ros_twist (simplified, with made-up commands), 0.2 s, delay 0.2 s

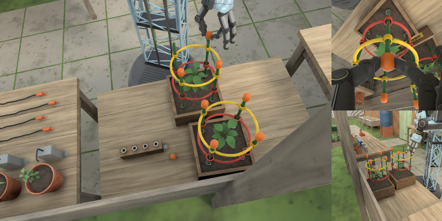R 233 392 436, 33 -8 -94, 24 97 0, 17, tips 0 -21 174, 30 95 176, 0 20 177, -30 94 176. Base. Camera 903 534 1158, -36 -24 -90, -35 93 -11

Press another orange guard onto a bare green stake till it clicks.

twist: {linear: {x: 0.000, y: 0.000, z: 0.002}, angular: {x: 0.00, y: 0.00, z: 0.00}}
gripper: {position: 0.019}
thumb: {thumb_x: 0.000, thumb_y: -0.023, thumb_z: 0.005}
index: {index_x: 0.000, index_y: 0.000, index_z: 0.000}
middle: {middle_x: 0.000, middle_y: 0.032, middle_z: 0.011}
ring: {ring_x: 0.000, ring_y: 0.000, ring_z: 0.000}
cmd_vel: {linear: {x: 0.000, y: 0.000}, angular: {z: 0.00}}
